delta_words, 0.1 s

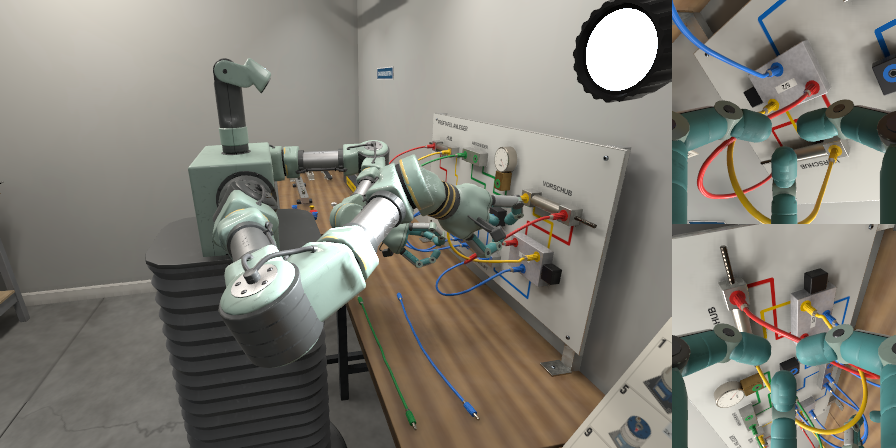R 292 262 649, 81 45 37, -58 70 43, 20, tips 0 -18 133, 15 9 132, -16 9 132. L 243 393 859, 95 28 -15, 16 0 99, 20, tips 0 18 133, 15 -9 132, -16 -9 132. Base. Camera 610, -1 35 93, 100 4 0

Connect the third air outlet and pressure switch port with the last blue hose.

R left 22 down 22 near 21 tipnear 4 cw 6 tipleft 11 open 1t500499500i500500500m500501500 L left 37 down 23 away 6 tipaway 3 ccw 3 tipleft 8 close 1t500501500i501500500m500500500 B500500500
